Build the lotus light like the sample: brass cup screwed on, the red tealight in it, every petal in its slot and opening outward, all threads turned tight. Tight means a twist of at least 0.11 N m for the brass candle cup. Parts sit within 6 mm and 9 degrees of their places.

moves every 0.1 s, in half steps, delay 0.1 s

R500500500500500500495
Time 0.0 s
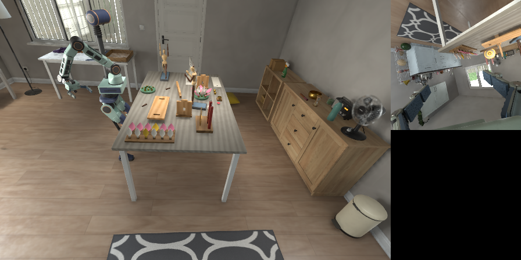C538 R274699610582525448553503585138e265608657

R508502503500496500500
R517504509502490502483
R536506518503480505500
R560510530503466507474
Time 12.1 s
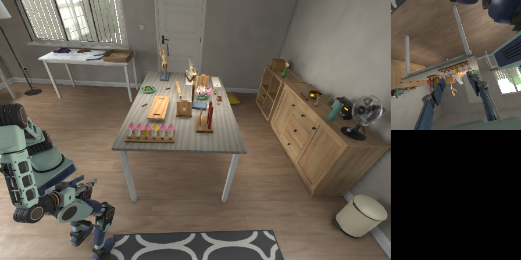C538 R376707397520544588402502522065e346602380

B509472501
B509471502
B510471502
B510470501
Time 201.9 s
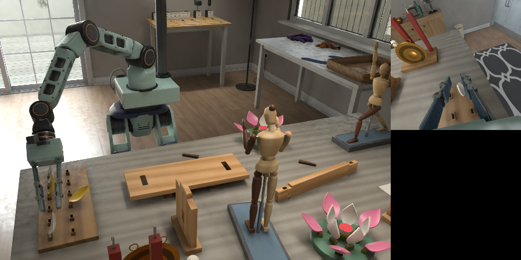C528 R407663442525564427405500467030e405573566

hold
hold
hold
R500510500
R503522499
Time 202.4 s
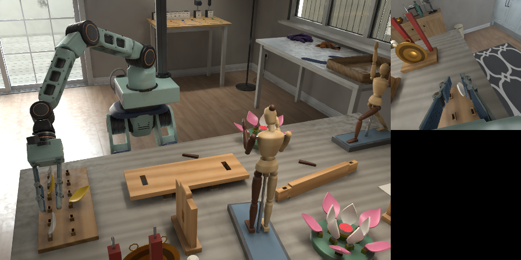C528 R407664442525564427405500467030e405574566

R504540497
R504548497
R503540499
R500522500498500499470
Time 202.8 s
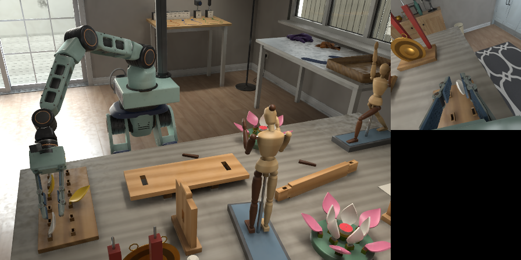C528 R408671441525564428406500467030e403579565

R500510500
R500506500
hold
R502502501
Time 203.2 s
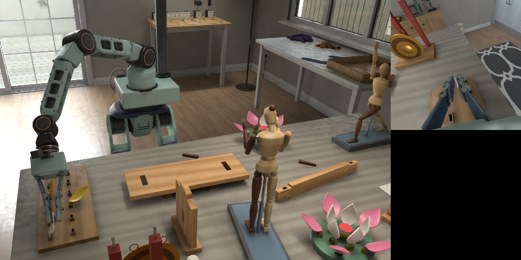C528 R408675441525564427405500467006e401582565

hold
hold
R502488501
R502468501
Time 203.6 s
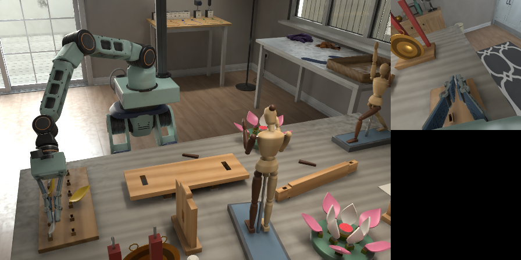C528 R408675441526563427406501467005e401582565

R500432500
R500410500
R502398501
R507400508502496501500
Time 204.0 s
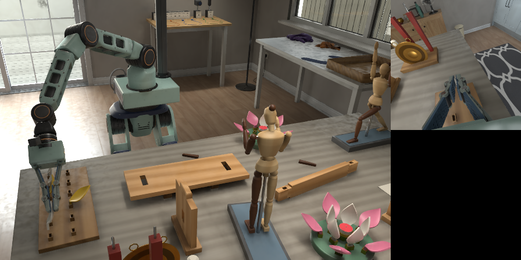C528 R408662441526563427405500467005e405573567

R536424535502486501500
R564456562500476500500
R581480577499470497500e492450544
R590494587501464498500
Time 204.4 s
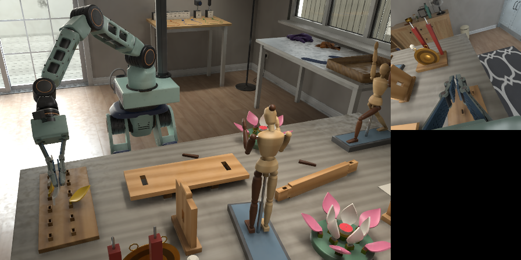C528 R416646449532564430409500459005e408559574

R595502590501462498500
R592502590503464499500
R592500590503464499500
R592500590501464498500
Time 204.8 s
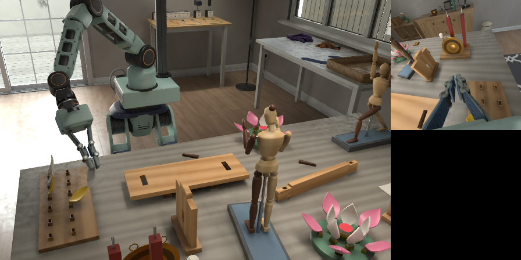C528 R436645468549564441423500437005e407551583

R592502590501464498500
R592502590501464498500
R593502589503464499500
R594502591503462499500
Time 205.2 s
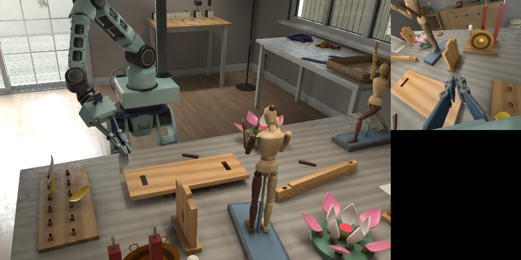C528 R456644488563564455442501419005e408545588

R592500590501464498500
R592500590501464498500
R592498590501464498500
R592500590503464499500
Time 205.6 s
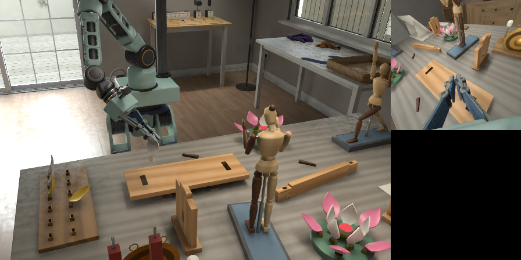C528 R476645508572564474465502406005e412542591

R591500589502464501500
R591500589500464500500
R592500590501466498500
R589500588503466499500e536494492
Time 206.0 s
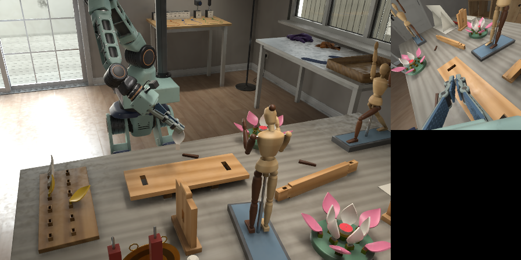C528 R496645528576564495492502400005e417539591

R589500588502466501500
R591498589500466500500
R589498588501466498500
R588500590501466498500
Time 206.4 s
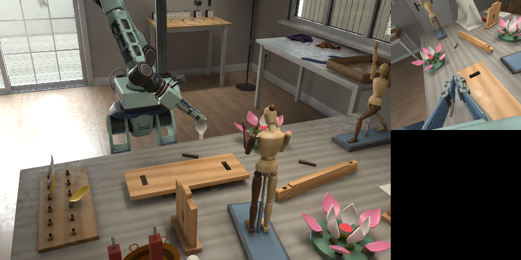C528 R516644548575564515518503402005e425538589

R587500587500466500500
R587498587502466501500
R590500591502466501500
R589500588500466500500
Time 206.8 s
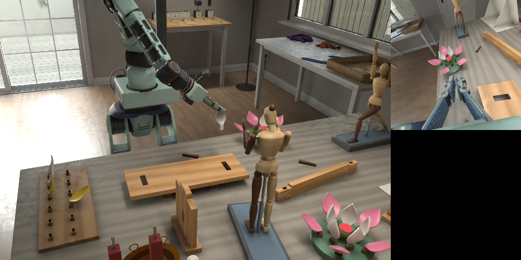C528 R535644569568564535543504410005e436540583

R589498588501466498500
R591498589501466498500
R587500587500468500500e585520486
R586502589500468500500e592526490
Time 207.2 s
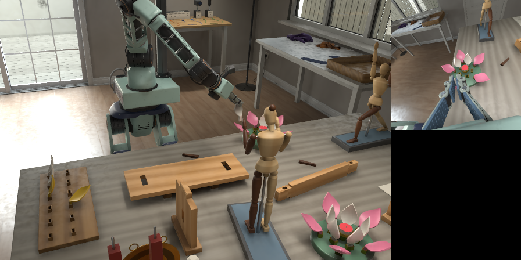C528 R555644588556564552565504424005e451545578

R578522578500472500500e589538486
R563544561500476500500
R536568535501486498500
R510580510
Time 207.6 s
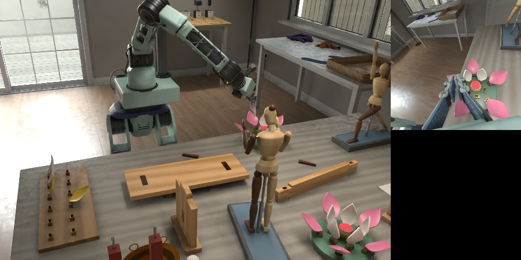C528 R572649606542564564581505441005e471553575

R498564499
R498538499
R498518499
R498508499
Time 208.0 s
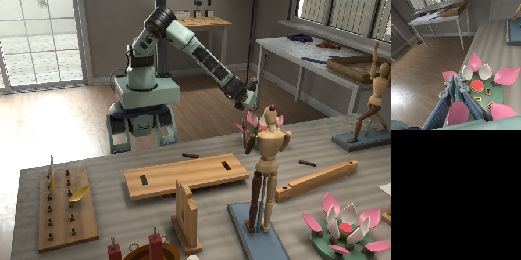C528 R573663607542563565582505442005e476563569

hold
hold
R500500500
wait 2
R502510501
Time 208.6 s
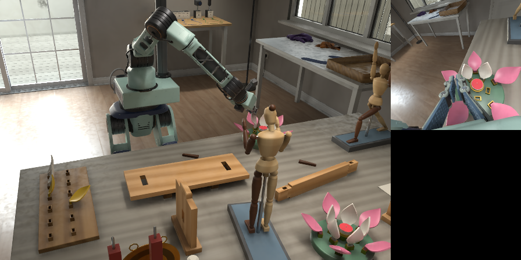C528 R573664607542564564581504442005e476563569

R502520501501500498500
R502526501
R500528500503500499500
R499526502
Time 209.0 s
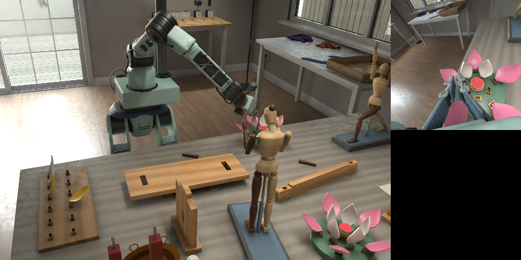C528 R573668608543563565582504442005e477566567

R500520500
R500510500
R500504500
R500502500
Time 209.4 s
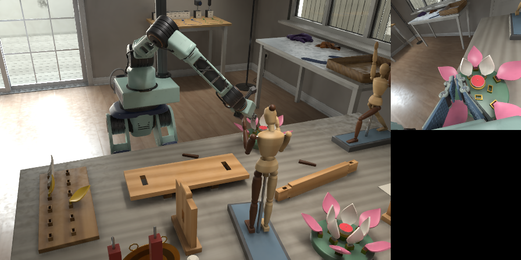C528 R573672608543562566582505442005e477570565

hold
hold
R501502498500500500524
hold
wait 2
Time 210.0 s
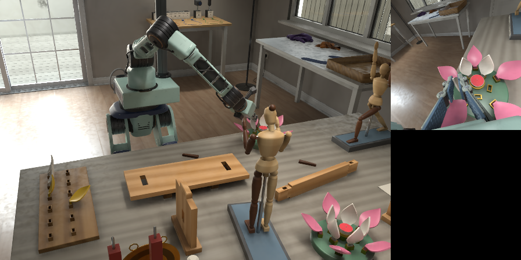C528 R573672607543562566582505442019e477570565

hold
hold
R500494500
R500480500499504502500
R500458500497512501500
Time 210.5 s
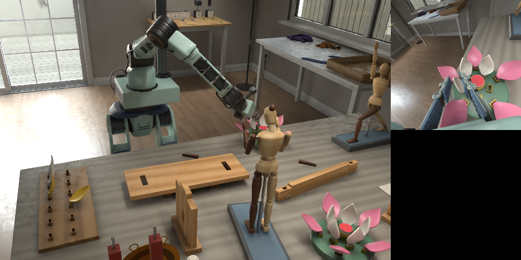C528 R573671608543562566582505442030e477570565

R500430500497518501500
R483420486494532506500
R455430462491550513500e428386575
R426450442490564519500e421384596
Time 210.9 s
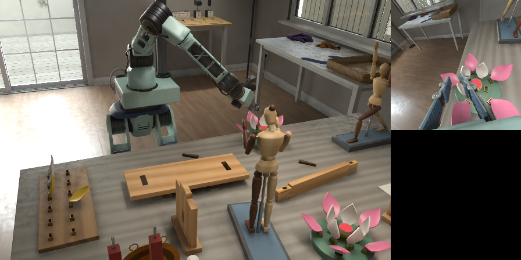C528 R572658606551565556572505430030e469556572

R410472431489570524500
R404484426492570528500
R404486426496570529500
R404484426500572530500
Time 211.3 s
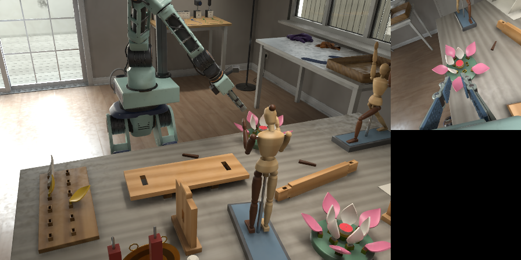C528 R553651592558578522527506404030e454533595

R403482427505572528500
R402484429508572527500
R401488431511572526500
R398488432513574523500
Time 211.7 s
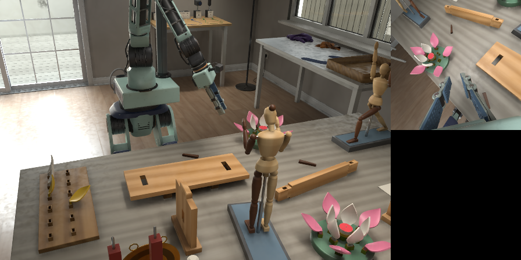C528 R532647576545589495471509405030e453523621

R394490436515576519500
R392494440517576516500
R391496441516578513500
R388500442514580512500
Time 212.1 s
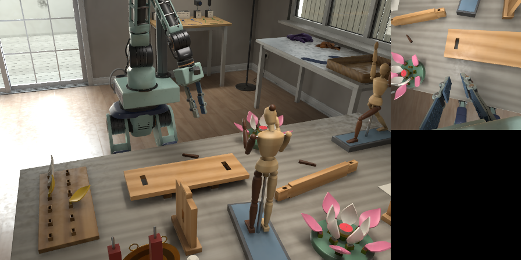C528 R509645562526595485423511437030e451522627

R386500446513580509500
R388502451513578505500
R383504451513582505500
R386506455512580504500
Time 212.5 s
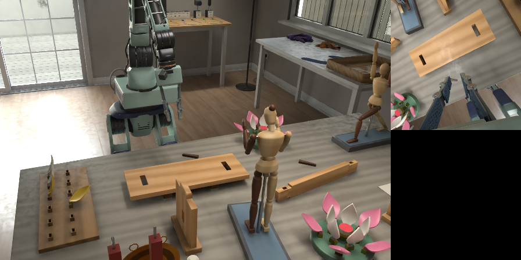C528 R484645550512598484401511494030e449522625

R385506456508580502500
R382506462508582502500
R384508463506582501500
R386510464504580500500
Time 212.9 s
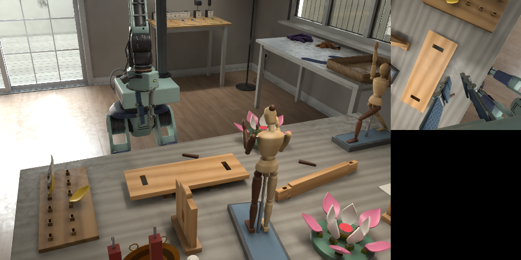C528 R459646541502599488416508554030e447523619

R382512466504582500500
R381512468504582500500
R384512467504580500500
R384510467504580500500
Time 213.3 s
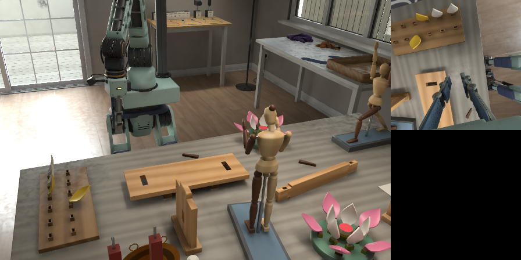C528 R433648533497600493464505593030e444526608

R383510469503582499500
R385512470502580501500
R385512470503580499500e467536439
R385512468501582498500
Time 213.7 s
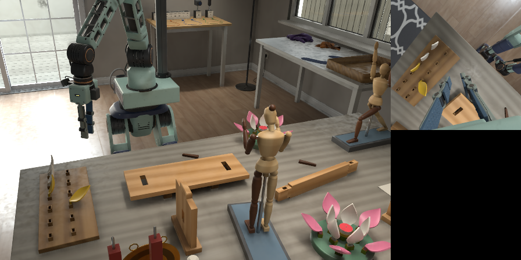C528 R408651526495600499525502597030e440533595

R385516468499582497500
R405528474497576496500
R429546480496572498500
R455548487496558498500
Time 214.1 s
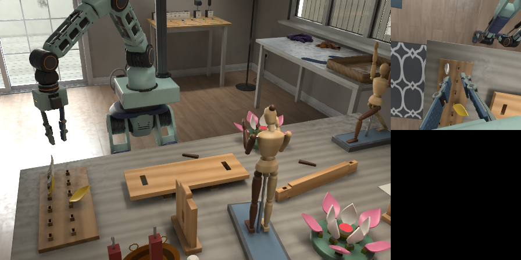C528 R384655519499600502577499564030e430543580

R482536495494534499500
R497522501496516500500
R502512501497508501500
hold
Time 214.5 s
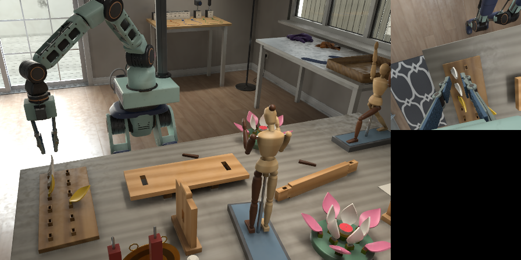C528 R378663518501600500593499538030e427549575

R501502498
hold
hold
R502508501
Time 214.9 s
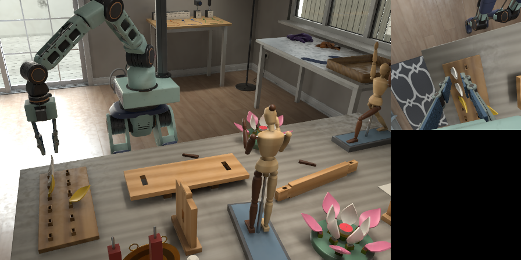C528 R378664518501600500593499536030e427549575

R502520501
R504538500
R504546500502500501500
R503538499
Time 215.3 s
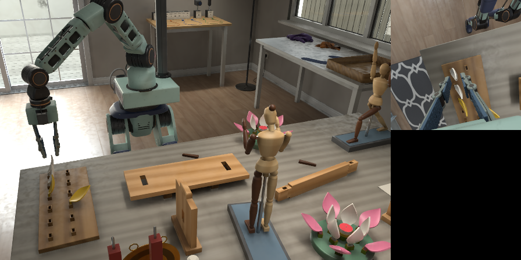C528 R378669518501600500593499536030e427551573

R503522499500500500470
R502510501
R500506500
hold
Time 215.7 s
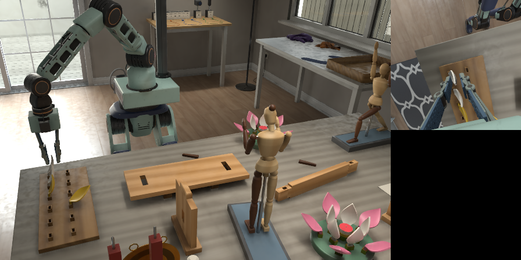C528 R379674518501600500593499536019e426554571

hold
hold
R502488501
R502470501
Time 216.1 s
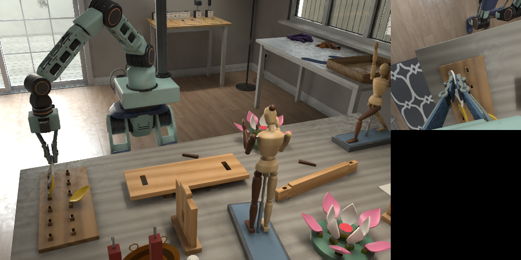C528 R379675518500600500593500536006e426554571

R502440501
R500418500
R500402500
R507402504500496500500
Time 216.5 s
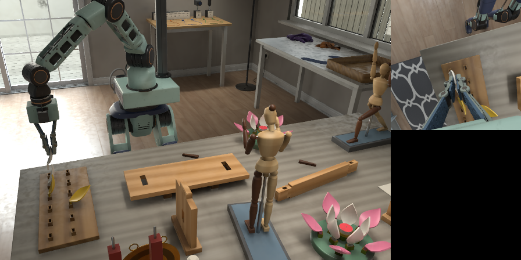C528 R379663518500600500593500536006e429549575

R540420515501480498500
R573446528503462499500e529450556
R599472535502450501500
R611492539501446498500
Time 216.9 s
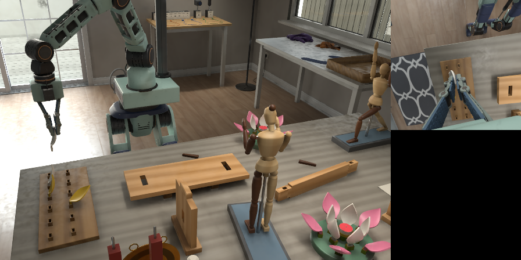C528 R387645521501600500587500550006e434539586

R616502542501442498500
R613502543503442499500
R613500543503444499500
R616500542504442497500
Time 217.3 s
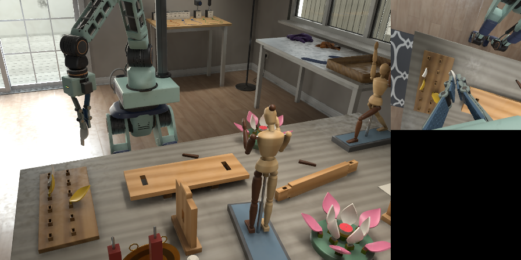C528 R412644530500600500557500582006e442530600

R616500542503442499500
R614500541501444498500
R614500541501442498500
R612498540501442498500
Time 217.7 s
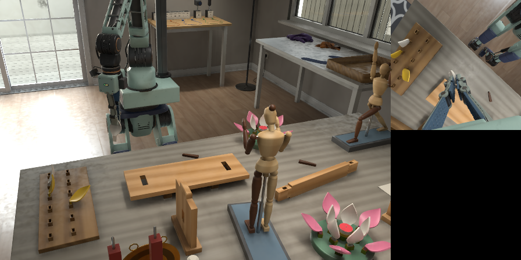C528 R438644540499600501516499599006e447525612

R614500541503444499500
R617500545503442499500
R615500544503442499500
R614500541502442496500
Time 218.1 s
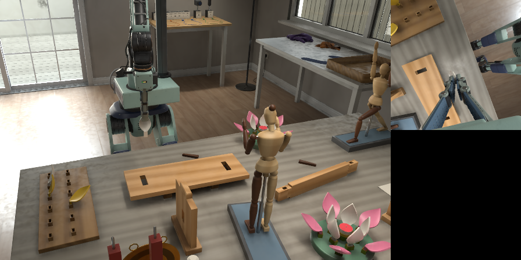C528 R463644549498600501471498596006e450523619

R612500540501444498500
R614500541501444498500
R616500542501442498500
R616500542503442499500
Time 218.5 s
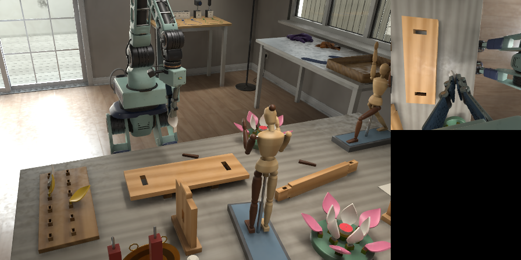C528 R489644559498600501433497574006e454523620

R616500542503442499500
R614500541501442498500
R612500542501444498500
R616500542501444498500
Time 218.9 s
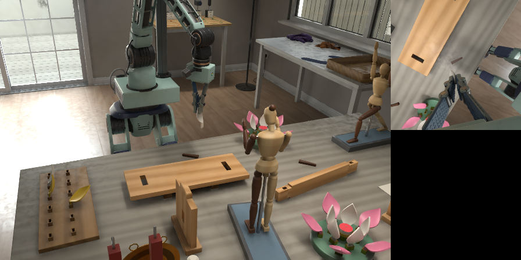C528 R514644568497600501407496537006e462525617

R614500541500442500500
R614500541500442500500
R615500544501442498500e555530470
R616500542499442497500e558534472
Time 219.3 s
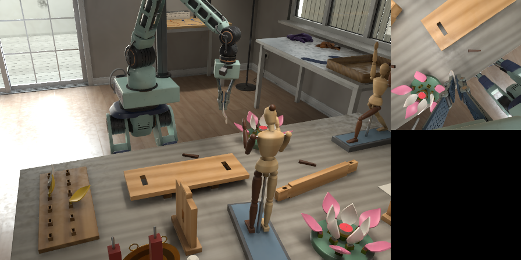C528 R539644578496600500400496493006e474530611

R614500541499442497500
R610506541500444500500
R595528535500452500500
R570554526499466497500
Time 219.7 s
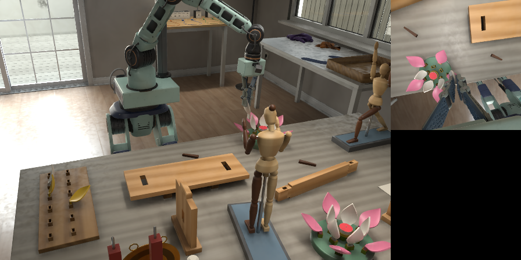C528 R564644587496600498413496451006e489539606

R538574514499482497500
R512580504
R498562499501500498500
R496536498
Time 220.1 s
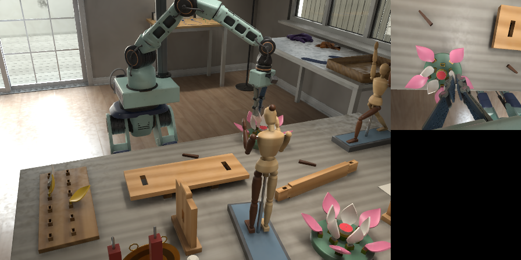C528 R575659591496600497422495437006e499549603

R498516499
R498508499
R500504500
hold
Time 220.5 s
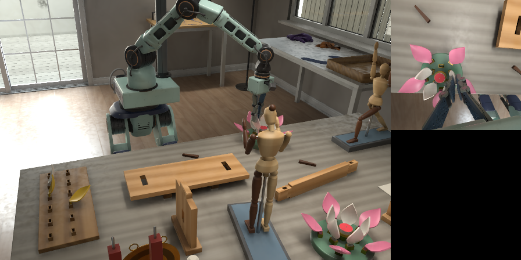C528 R574664591497600498422496437006e501550602

hold
hold
R499508502501500498500
R498518504
